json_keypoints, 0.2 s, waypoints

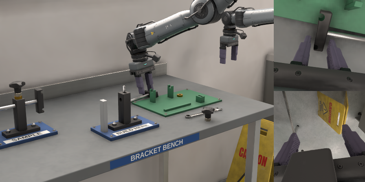R 553 -335 57, 0 0 -100, 0 -100 0, 94. L 561 282 34, -17 -7 -98, 16 98 -10, 36. Base. Camera -630 1628 557, 65 -70 -28, -74 -68 -1
{"right": {"points": [552.5, -334.7, 177.1, 552.5, -277.7, 57.2, 552.5, -391.7, 57.1]}, "left": {"points": [581.5, 290.3, 151.5, 565.3, 309.3, 30.8, 556.4, 254.3, 36.3]}, "base": [0.0, 0.0, 0.000]}

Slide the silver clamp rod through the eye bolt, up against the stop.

{"right": {"points": [552.0, -335.0, 177.0, 552.0, -278.0, 57.0, 552.0, -392.0, 56.9]}, "left": {"points": [579.5, 289.0, 149.6, 561.0, 290.3, 30.6, 557.8, 270.6, 32.6]}}
